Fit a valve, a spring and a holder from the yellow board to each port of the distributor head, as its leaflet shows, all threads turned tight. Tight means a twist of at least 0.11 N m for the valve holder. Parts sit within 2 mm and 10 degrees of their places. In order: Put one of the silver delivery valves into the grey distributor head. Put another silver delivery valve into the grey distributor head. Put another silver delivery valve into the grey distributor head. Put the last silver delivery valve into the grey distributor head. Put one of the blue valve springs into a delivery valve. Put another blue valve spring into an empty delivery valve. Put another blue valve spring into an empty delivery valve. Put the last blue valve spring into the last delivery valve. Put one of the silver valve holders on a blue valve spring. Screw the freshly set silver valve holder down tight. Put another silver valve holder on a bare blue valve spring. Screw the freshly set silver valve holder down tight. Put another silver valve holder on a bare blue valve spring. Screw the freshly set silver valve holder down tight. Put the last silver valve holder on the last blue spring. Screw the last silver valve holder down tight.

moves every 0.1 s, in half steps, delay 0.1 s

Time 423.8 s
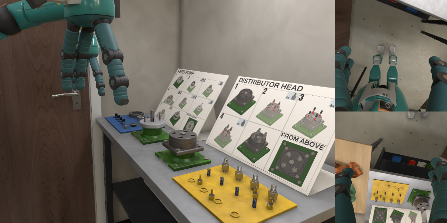C514 R473515341500600500433500574126t500425646i512574647m488574647e435470278 L442529431500600500568500426126t500575645i512426647m488426647e373479458

hold
R498490498e528526488 L498488498
R495472495502500498500e558548478 L496468497502500498500e499498496
R497460494505500497500e547524482 L497454495e497496490
R501464496e509478493 L500464498e497494481
R502484502498500502500e489458505 L501490504e502504484
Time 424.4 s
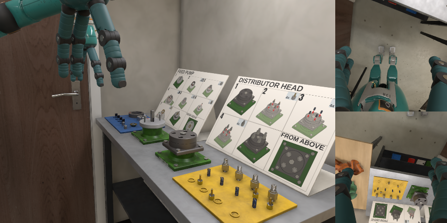C514 R472508340502600502432500574126t500425646i512574647m488574647e442476275 L442521430501600501568500426126t500575645i512426647m488426647e373478457

R505504507495500503500e498476512 L503514506497500504500e507520495
R505510507 Le508518501
hold
R500498498 L500496498
hold
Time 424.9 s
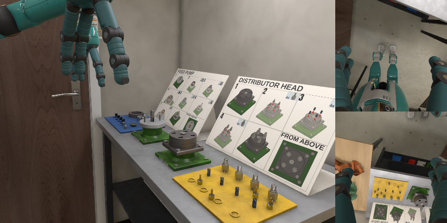C514 R473508341500600499432500574126t500425646i512574647m488574647e442470276 L443522431499600500568501426126t500575645i512426647m488426647e374481455

B502500499
B511501493
B524501484
B538502475
B549502468
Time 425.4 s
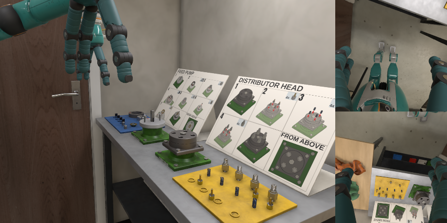C514 R476508341500600500435500576126t500425646i512574647m488574647e443471277 L448521432500600501565501424126t500575645i512426647m488426647e379480457

B557502462
B561502459
B561502460
B557501463
B550501467
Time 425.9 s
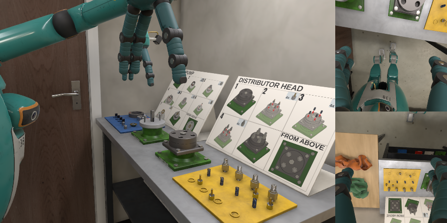C514 R496508345500600500446500584126t500425646i512574647m488574647e453471285 L481522439500600500554501416126t500575645i512426647m488426647e414480472

B539501473
B526501482
B512501492
hold
hold
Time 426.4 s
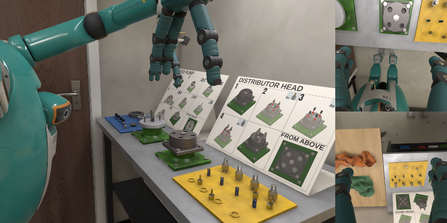C514 R506508345500600499452500588126t500425646i512574647m488574647e459471289 L498522440499600500548501412126t500575645i512426647m488426647e437480479

hold
hold
hold
hold
hold
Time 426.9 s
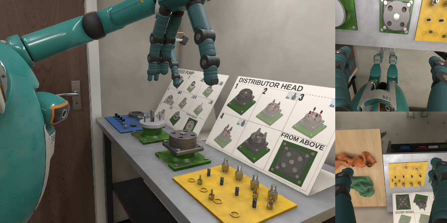C514 R505508345500600499452500588126t500425646i512574647m488574647e459471289 L497522440500600500548501412126t500575645i512426647m488426647e436480479

hold
hold
E501500
E514498
E539494
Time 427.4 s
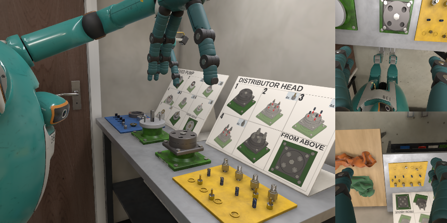C514 R505508345500600500452500588126t500425646i512574647m488574647e459471289 L497522440500600500548501412126t500575645i512426647m488426647e436480479

E565491
E574490
E560492
hold
hold
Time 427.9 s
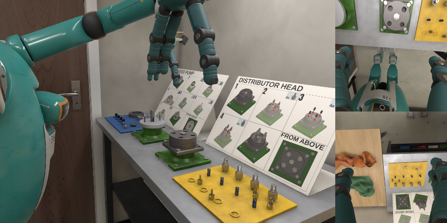C514 R505508345500600500452500588126t500425646i512574647m488574647e459471289 L497522440500600500548501412126t500575645i512426647m488426647e436480479

hold
hold
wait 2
R501502502t500501500i500499500m500499500 L497500503
R505512515500502500500t500509500i500491500m500491500 L485500519
R509524531t500512500i500488500m500488500 L470500538
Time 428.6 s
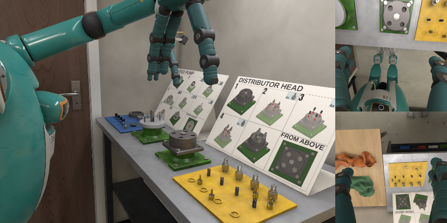C514 R505508345500600500452500588126t500425646i512574647m488574647e459471290 L497522440500600501548501412126t500575645i512426647m488426647e436480479

R515536549500504500500t500511500i500489500m500489500 L459500550
R521544560t500508499i500490499m500490499 L457500554
R522548565502504500500t500507500i500489500m500489500 L459500552
R524550565502504500500t500506500i500489500m500489500e530484554 L459498552
R524550565502504500500t500506500i500488500m500488500e544502549 L457500552
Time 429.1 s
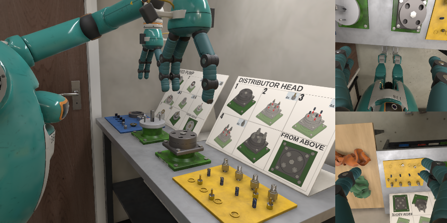C514 R509518357500600499455501589099t500440646i512556647m488556647e461461301 L487522452500600500548500412126t500575645i512426647m488426647e428481494

R524552565502504500500t500507500i500489500m500489500e549514544 L457500552
R524550565502504499500t500508500i500489500m500489500e547516546 L457498552
R524552565502504499500t500508500i500488500m500488500e548522548 L457502554
R525550568502504499500t500508500i500488500m500488500e548528548 L459500554
R526552566t500509500i500488500m500488500e546530550 L459500552
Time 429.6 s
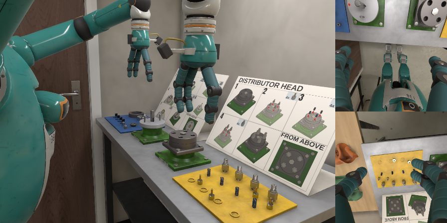C514 R516532375500600499458500591073t500450646i512540647m488540647e473464315 L476522466500600500548500412126t500575645i512426647m488426647e416481507

R524552565500504500500t500509500i500488500m500488500e543530553 L459500552
R522550563t500509500i500488500m500488500e542542549 L459498550e477506521
R516542547500504500500t500512500i500487500m500487500e541556528 L466500541e460502523
R511530531502502499500t500512500i500488500m500488500e536564506 L475496529e461492516
R508530518502502499500t500512500i500494500m500494500e535574498 L480502522
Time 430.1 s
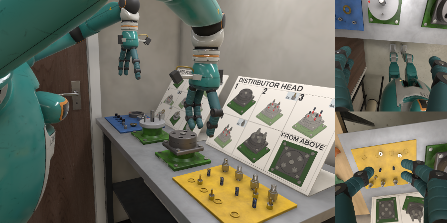C514 R522545391500600499461501592042t500464646i512523647m488523647e485474327 L465521479500600501548501412126t500575645i512426647m488426647e404483516

R508520510t500513500i500495500m500495500e524554495 L483502521
Rt500513500 L487500520
Rt500503499i500496499m500496499 L491500510
Rt500509496i500491497m500491497
Rt500503499i500498499m500498499 L500500498
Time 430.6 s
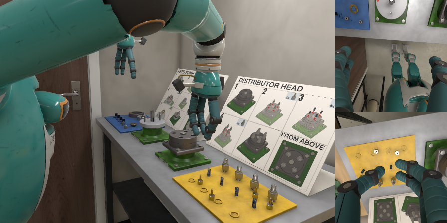C514 R523549394500600500462500592016t500481646i512514647m488514647e490485327 L461522484500600500548500412126t500575645i512426647m488426647e398483519

Rt500509497i500495498m500495498
Rt500511496i500494497m500494497
Rt500499501i500504501m500504501
Rt500496503
R501498496500502500500
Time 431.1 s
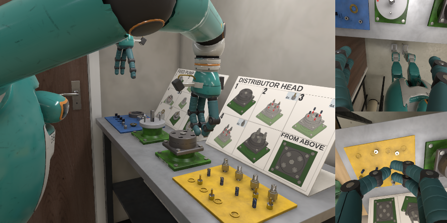C514 R523549394500600500461500592000t500491642i512507644m488507644e490485327 L461522484500600500548501412126t500575645i512426647m488426647e398483519

R504496493500502498500
R507492489500502498500
R508488485499504498500e492484492
R509486479499506496500e490480489
R509484478499506496500e488482483
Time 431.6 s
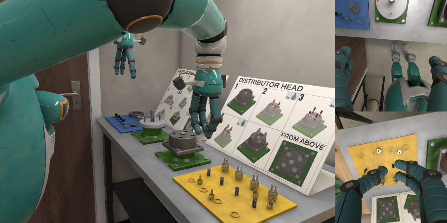C514 R524548392501600500463501593012t500485645i512514646m488514646e489483326 L461522484500600500548501412126t500575645i512426647m488426647e399483519

R511484472499508496500e488482483
R512480468499508496500e485480478
R513480464501510494500e483480476
R512480460501512494500e480480471
R512476458501512494500e478478470
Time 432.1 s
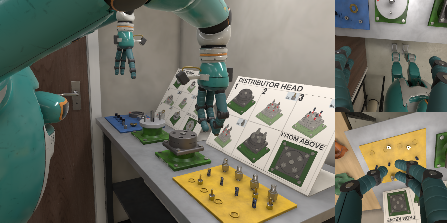C514 R527543384506600499471503596012t500485645i512514646m488514646e485478320 L461522484499600500548501412126t500575645i512426647m488426647e399483519

R511480453503514497500e479482468
R509480451505514497500e476482463
R508478448505516497500e475484459
R506484448507516497500e474490461 Le500500500
R504488448508516500500e473494459
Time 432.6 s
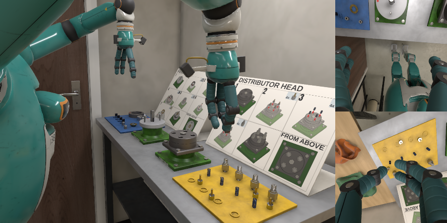C514 R530537371510599502483500599012t500485645i512514646m488514646e479473311 L461521484500600501548501412126t500575645i512426647m488426647e398483519

R502490449510518500500e471498456
R499492451512518501500e473502457
R494502454514516503500e474510455
R493506459517516506500e474516453
R491512467519516507500e478522456
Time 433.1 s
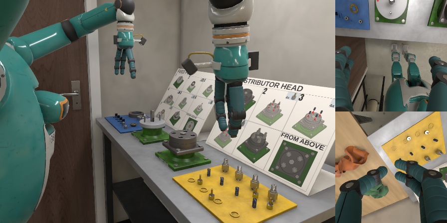C514 R530535358511599511499489599012t500485645i512514646m488514646e471473298 L461522484500600500548501412126t500575645i512426647m488426647e398483519

R489516475521516507500e479526456
R491522486523516507500e484532461
R495522497525516508500e490536465
R499524512529514507500e495544470
R508520527532516503500e498544473
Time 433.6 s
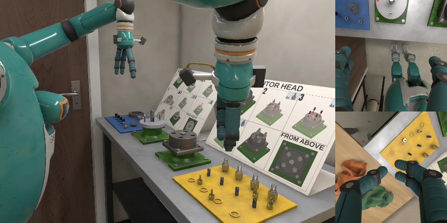C514 R527540353507595529515470594012t500485645i512514646m488514646e466481287 L461522484500600500548501412126t500575645i512426647m488426647e398483519

R514518536533518501500e503544480
R520516546534520502500e510546482
R524508555535518500500e516550485
R526500566535516498500e522550495
R524502573535514500500e528548503
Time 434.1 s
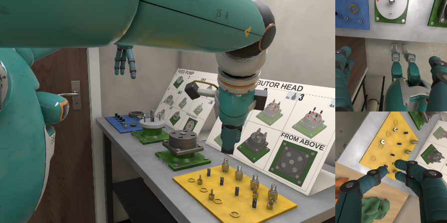C514 R532544363513583554530445578012t500485645i512514646m488514646e468493282 L461522484500600500548501412126t500575645i512426647m488426647e399483519

R518508570530510503500e531544509
R513502567524504504500e530532513
R503508564518500504500e534532520 Le502504500
R498510563510494502500e538528530
R492512562502488500500e539522534
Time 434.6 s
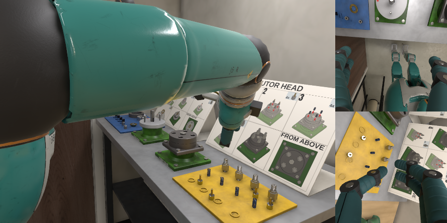C514 R536545382516568572536428560012t500485645i512514646m488514646e476504285 L461522484499600500548501412126t500575645i512426647m488426647e399484519

R485524556496482501500e540520538
R480526551490478500500e538512540
R477528544482474498500e540508546
R475530537478470497500e541506551
R476526531475470494500e537496552
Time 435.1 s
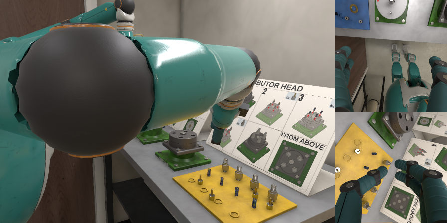C514 R531551397503572569525433569012t500485645i512514646m488514646e486509296 L461522484500600501548501412126t500575645i512426647m488426647e399483519

R478522526473470494500e533490551
R479518520471470493500e531486552
R484518515471472491500e527484552
R487510513472474489500e523478551
R489506510474476490500e520476548
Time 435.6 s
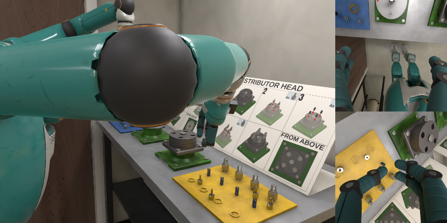C514 R526557402491587548500452588012t500485645i512514646m488514646e495506309 L461522484500600501548501412126t500575645i512426647m488426647e399484519

R493506504473478492500e518476547
R496498501474480490500
R498494500476482488500e511474542
R500494500478484491500
R502492499478484491500e506472536
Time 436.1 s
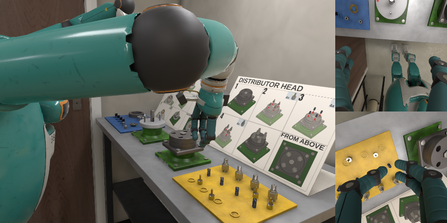C514 R524558403492597524478475594012t500485645i512514646m488514646e499500321 L461521484500600501548501412126t500575645i512426647m488426647e399483519

R503492497479486491500e505472532
R503490497483490492500e502476525
R503490497485492492500e501482521
R503488497487494493500e500484518
R503492497489494495500e501488515
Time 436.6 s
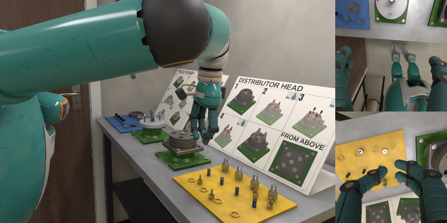C514 R525555402497600506466493594012t500485645i512514646m488514646e500494328 L461521484500600501548501412126t500575645i512426647m488426647e399483519

R503496497493496496500e500490510
R502498499
R502496500498500500500
R500500500
hold
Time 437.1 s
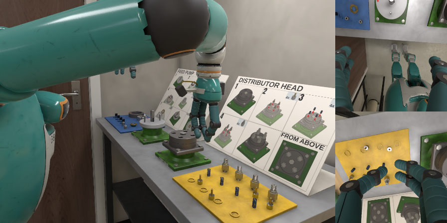C514 R526554401500600500463500593012t500485645i512514646m488514646e500491331 L461521484500600501548501412126t500575645i512426647m488426647e399483519

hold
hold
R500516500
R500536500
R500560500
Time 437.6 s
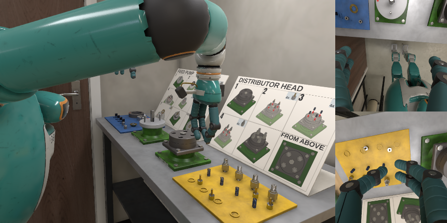C514 R526556401500600500463500593012t500485645i512514646m488514646e501492331 L461521484500600501548501412126t500575645i512426647m488426647e399483519

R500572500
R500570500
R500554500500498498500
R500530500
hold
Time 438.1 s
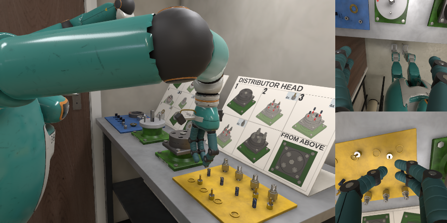C514 R526572401500600500462500593012t500485645i512514646m488514646e502500332 L461522484500600501548501412126t500575645i512426647m488426647e399483519

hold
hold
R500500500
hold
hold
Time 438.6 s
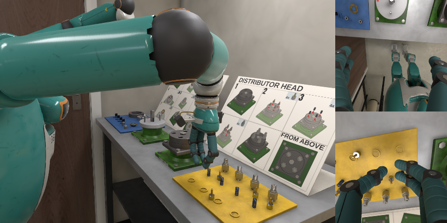C514 R526572401500600500462500593012t500485645i512514646m488514646e502500332 L461521484500600501548501412126t500575645i512426647m488426647e399483519

R509498504
R524494510e502496517
R541494516500502500500e504498528
R555496519e506506536
R553502519e506512536
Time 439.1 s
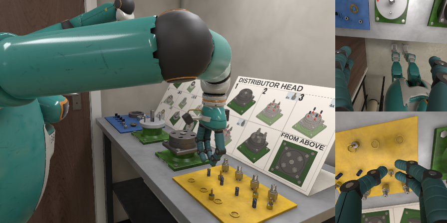C514 R532571403500600500463500593012t500485645i512514646m488514646e503500335 L461521484500600501548501412126t500575645i512426647m488426647e399483519

R541508516502500500500e505512530
R524508510
R512504503
hold
R500500500
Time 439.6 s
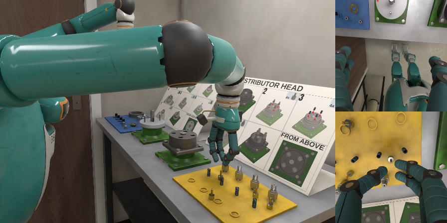C514 R540572406500600500463500593012t500485645i512514646m488514646e504502341 L461521484500600501548501412126t500575645i512426647m488426647e399483519

hold
R502506500500494500500
R503514503500484500500
R503524503500478500500
R503530503500478500500
R502528500500484500500
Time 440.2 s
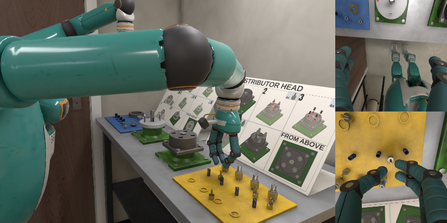C514 R540575406500600500454500589012t500485645i512514646m488514646e504504342 L461522484500600501548501412126t500575645i512426647m488426647e399483519

R500522500
R500514500
hold
R500502500
Rt500505500i500496500m500496500
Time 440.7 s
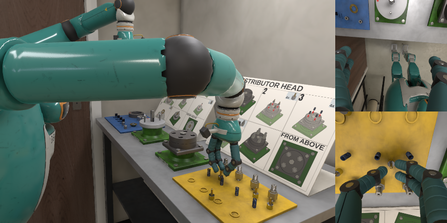C514 R541580406500600500448500585012t500485645i512514646m488514646e504507343 L461521484500600501548501412126t500575645i512426647m488426647e399483519

hold
Rt500505500i500496500m500496500
Rt500505500i500496500m500496500
Rt500505500i500496500m500496500
Ri500496500m500496500
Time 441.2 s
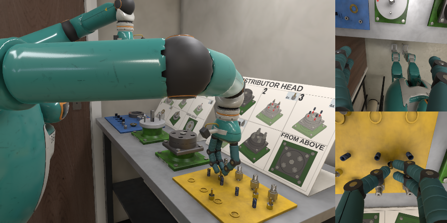C514 R541581406500600500448500585002t500491645i512510646m488510646e504507343 L461522484500600501548501412126t500575645i512426647m488426647e399483519

Rt500501500i500498500m500495500
R500498500t500502499i500498499m500499500
R500496500t500503498m500500499
R500492500t500505498i500496498m500499499
R500490500i500496499
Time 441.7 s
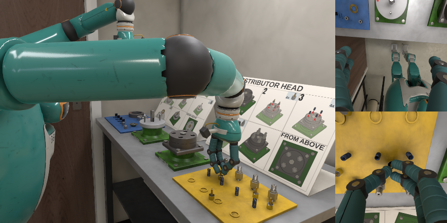C514 R541580406500600500448500586000t500493645i512508647m488506646e504507343 L461522484500600500548501412126t500575645i512426647m488426647e399483519

R500488500t500503499
R500488500
hold
R500498500
hold
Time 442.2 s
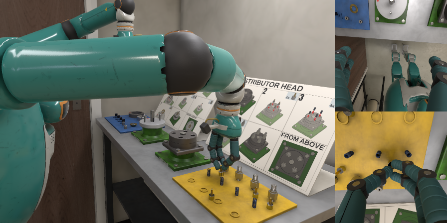C514 R541577406500600500448499586000t500494645i512508647m488505646e504506342 L461521484500600501548501412126t500575645i512426647m488426647e399483519

hold
R496472507
R489444520
R477434546500502500500e497466532
R466442568501506504500e496470552
R458448583501510506500
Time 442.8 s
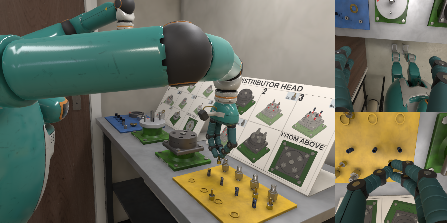C514 R538568411500600501449499586000t500494645i512508647m488505646e504501345 L461521484500600501548501412126t500575645i512426647m488426647e399483519

R457456586503510507500
R454462590503510505500
R454470592503510505500i500495498
R454482592503512505500e482494578
R457494588503512505500e478498575
